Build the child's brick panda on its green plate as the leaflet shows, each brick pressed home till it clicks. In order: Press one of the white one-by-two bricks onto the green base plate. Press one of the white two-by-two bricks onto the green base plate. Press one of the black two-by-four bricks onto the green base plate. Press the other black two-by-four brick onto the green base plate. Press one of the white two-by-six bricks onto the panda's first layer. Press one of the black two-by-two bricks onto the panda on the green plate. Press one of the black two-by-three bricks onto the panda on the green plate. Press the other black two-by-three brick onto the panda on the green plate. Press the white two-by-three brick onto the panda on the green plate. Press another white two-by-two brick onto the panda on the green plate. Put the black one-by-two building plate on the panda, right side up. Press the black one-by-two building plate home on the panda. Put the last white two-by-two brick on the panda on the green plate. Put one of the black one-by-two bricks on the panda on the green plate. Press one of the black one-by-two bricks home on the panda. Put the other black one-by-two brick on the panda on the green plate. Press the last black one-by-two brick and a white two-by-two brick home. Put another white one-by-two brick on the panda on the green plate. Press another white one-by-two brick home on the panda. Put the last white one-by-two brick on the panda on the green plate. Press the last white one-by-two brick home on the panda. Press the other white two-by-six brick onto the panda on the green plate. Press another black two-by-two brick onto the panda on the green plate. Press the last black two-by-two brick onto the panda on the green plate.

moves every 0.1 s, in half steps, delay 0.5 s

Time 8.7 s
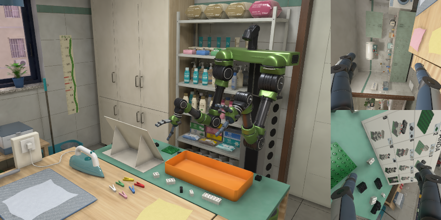C517 R495673689428558461450418472126t500425646i512574647m488574647e591671741 L563608561427500431500600500126t500575645i512426647m488426647e635665629

R375516551466584489500t500511499i500489499m500489499
R366520567460598485500t500511499i500489499m500489499 L501500503
R370524579453606483500t500511500i500489500m500489500
R382526587451610479500t500512500i500488500m500488500
R395528589450612478500t500513500i500487500m500487500
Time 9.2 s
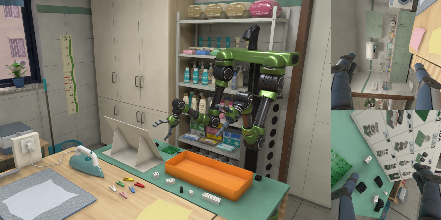C517 R488674691424557468445418485116t500433646i512566647m488566647e589670741 L563608561427500431500600500126t500575645i512426647m488426647e634665628

R411528587447610474500t500512500i500488500m500488500
R423530583446610473500t500512500i500488500m500488500
R436526578445608471500t500512500i500488500m500488500
R446524570445608471500t500512500i500488500m500488500
R456520562443606469500t500512500i500488500m500488500
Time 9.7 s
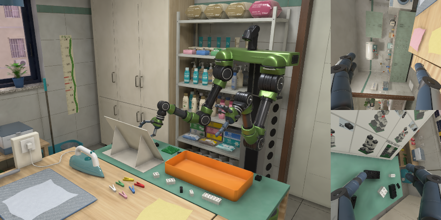C517 R459680707424564511451432554083t500449645i512549647m488549647e571664737 L563608561427500431500600500126t500575645i512426647m488426647e635665629

R463518552442604468500t500505500i500496500m500496500
R464518543440602467500t500509498i500493499m500493499
R468522534442596468500t500503500i500497500m500497500
R476538522453574476500t500504500i500495500m500495500
R486550514468548486500t500507499i500494499m500494499
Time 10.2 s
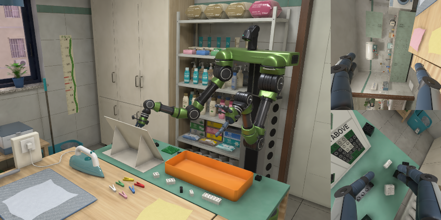C517 R444687725461587530508470595047t500467646i512532647m488532647e552653740 L563608561427500431500600500126t500575645i512426647m488426647e635665629

R496540507483524493500t500519493i500485496m500485496
R501518503494510498500t500504499i500497499m500497499
Rt500494502i500503501m500503501
Rt500489504
hold
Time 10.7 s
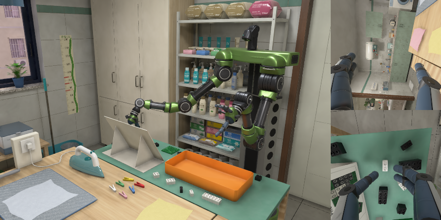C517 R437694732498600505567498574032t500476645i512524646m488524646e537640747 L563608562427500431500600500126t500575645i512426647m488426647e635665629

Ri500502501m500502501
hold
hold
hold
hold
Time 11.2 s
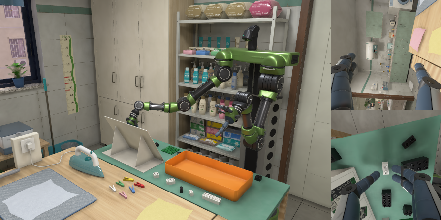C517 R437698733500600500572500569027t500478645i512521646m488521646e536639748 L563608561427500431500600500126t500575645i512426647m488426647e635665629

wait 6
R501496498
hold
hold
hold
R503514499
R504528498499502502500
R504534498
R504530501
R503518499500500500500
hold
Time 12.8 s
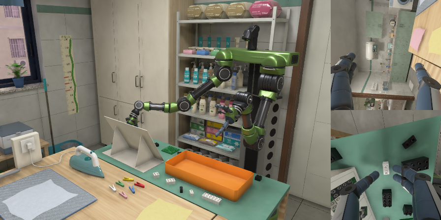C517 R436698732500600500572500569029t500477645i512523647m488523647e536639748 L563608561427500431500600500126t500575645i512426647m488426647e635665629

hold
hold
Rt500504500i500496500m500496500
Ri500495500m500495500
Rt500504500i500495500m500495500
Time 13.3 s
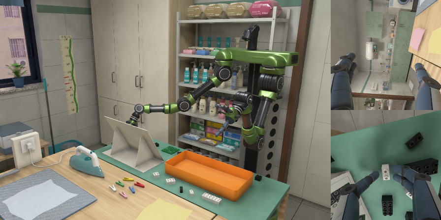C517 R437704732500600500573500569029t500477645i512523647m488523647e536639748 L563608561427500431500600500126t500575645i512426647m488426647e635665629

Rt500504500i500495500m500495500
Rt500504500i500495500m500495500
Rt500504500i500495500m500495500
Rt500504500i500495500m500495500
Rt500499500i500494500m500494500
Rt500503499i500497499m500497499
Rt500510496i500493497m500493497
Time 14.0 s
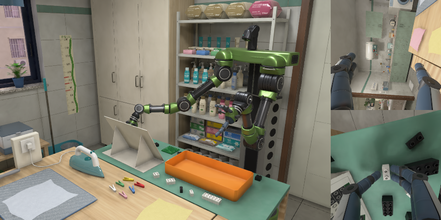C517 R437704732500600500573500569020t500481645i512518647m488518647e536639748 L563608561427500431500600500126t500575645i512426647m488426647e635665629

R502498501t500517493i500490495m500490495
Rt500517493
Ri500488495m500488495
hold
hold
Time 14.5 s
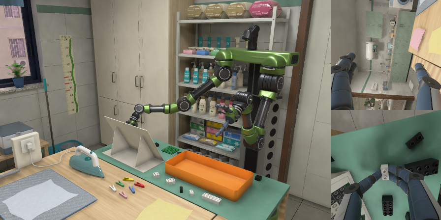C517 R437704732500600500573500569013t500482646i512512647m488512647e536639748 L563608561427500431500600500126t500575645i512426647m488426647e635665629

R511472495
R523448484
R554444459500498500500
R587458435501496498500
R610478417501494498500
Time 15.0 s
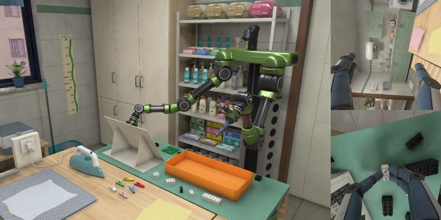C517 R436704732500600500573500569010t500486645i512513647m488513647e536639748 L563608561427500431500600500126t500575645i512426647m488426647e635665629

R619488411502494497500
R623494409502492497500
R623496409502492497500
R623498409
R622496408501494498500
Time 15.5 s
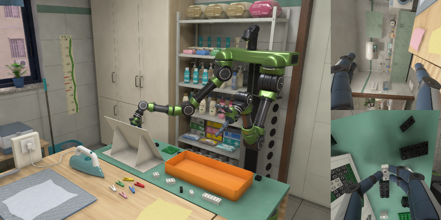C517 R447695725500600500572500570010t500486645i512513647m488513647e543647746 L563608562427500431500600500126t500575645i512426647m488426647e635665629

R622496408501494498500
R620496410502494497500
R614502415501494496500
R604510423499494497500
R575524445
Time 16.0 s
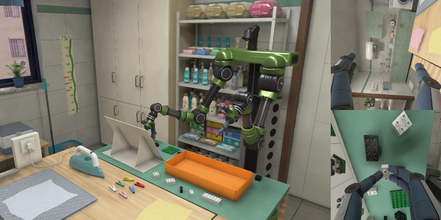C517 R473694705500600502568499573010t500486645i512513647m488513647e564661739 L563608561427500431500600500126t500575645i512426647m488426647e635665629

R546534468
R521526487
hold
hold
R500500500500498500500
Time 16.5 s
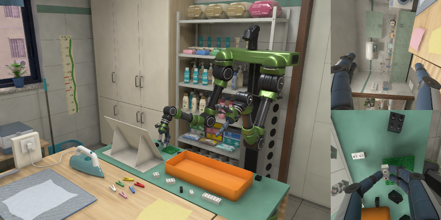C517 R499695685501600503565497576010t500486645i512513647m488513647e580667736 L563608561427500431500600500126t500575645i512426647m488426647e635665629

hold
hold
hold
hold
hold
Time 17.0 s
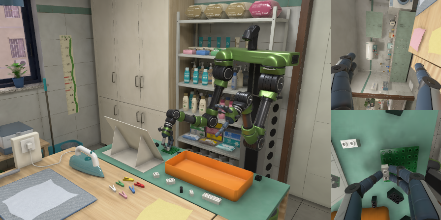C517 R502699683502600502564497576010t500486645i512513647m488513647e584669737 L563608561427500431500600500126t500575645i512426647m488426647e635665629

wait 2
R501498503501502498500
R499500502504502498500
R499506502504502498500
R500512500
R502514501
R502512501t500514494i500487494m500487494
R501510503
R501510503
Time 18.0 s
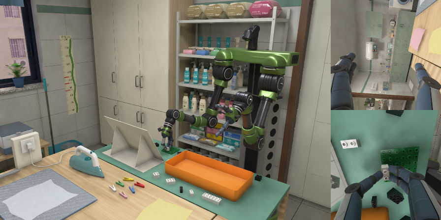C517 R502699683503600503564496576010t500486645i512513647m488513647e583668736 L563608561427500431500600500126t500575645i512426647m488426647e635665629

R501512503
R503516502
hold
hold
R501508503
